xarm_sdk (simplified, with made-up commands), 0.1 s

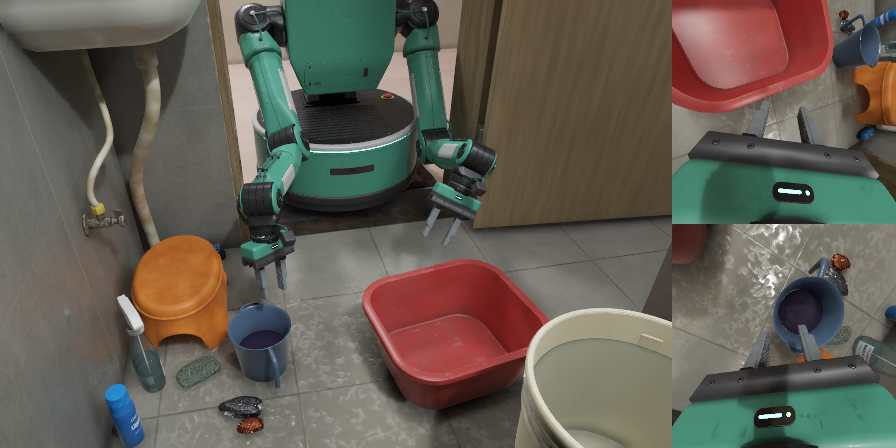R 784 -285 190, 24 3 -97, 61 -78 13, 42. L 707 116 219, 30 -51 -80, -35 -84 40, 42. Camera 1670 -293 950, -82 14 -56, 18 98 -2
right.set_servo_cartesian([784.5, -285.4, 190.5, 172.2, -11.9, 39.9])
right.set_gripper_position(326)
left.set_servo_cartesian([706.8, 116.0, 218.6, 153.5, -26.0, -10.4])
left.set_gripper_position(327)

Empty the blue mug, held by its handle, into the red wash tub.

right.set_servo_cartesian([784.4, -285.5, 189.3, 172.2, -11.8, 39.8])
left.set_servo_cartesian([706.8, 116.1, 217.5, 153.5, -25.9, -10.5])
